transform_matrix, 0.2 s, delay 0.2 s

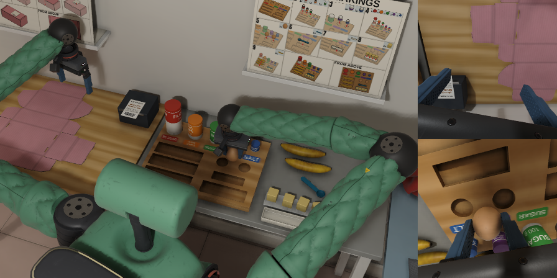R 616 74 83, 19 4 -98, -23 97 -1, 43. L 480 617 243, 0 0 -100, 0 100 0, 110. Camera -393 -442 1359, 58 35 -73, 52 -85 1
right matrix: -0.953 -0.232 0.194 0.616 -0.228 0.973 0.041 0.074 -0.198 -0.005 -0.980 0.083; gripper: 0.043
left matrix: -1.000 -0.001 -0.003 0.480 -0.001 1.000 0.002 0.617 0.003 0.002 -1.000 0.243; gripper: 0.110

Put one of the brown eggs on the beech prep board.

right matrix: -0.953 -0.233 0.193 0.602 -0.228 0.972 0.046 0.105 -0.198 0.000 -0.980 0.069; gripper: 0.039
left matrix: -1.000 -0.001 -0.002 0.481 -0.001 1.000 0.002 0.617 0.002 0.002 -1.000 0.243
